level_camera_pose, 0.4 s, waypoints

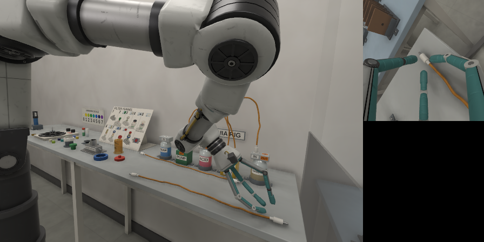R 260 306 463, 65 69 -32, -62 72 30, 28, tips 0 -20 199, 18 11 200, -18 11 199. Base. Camera 358, 0 14 99, 100 -3 0
R565577366565569468438572530028t500500500i500500500m500500500 B500500500

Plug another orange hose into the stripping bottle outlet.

R571586365568569476435572524028i500500499m500500499
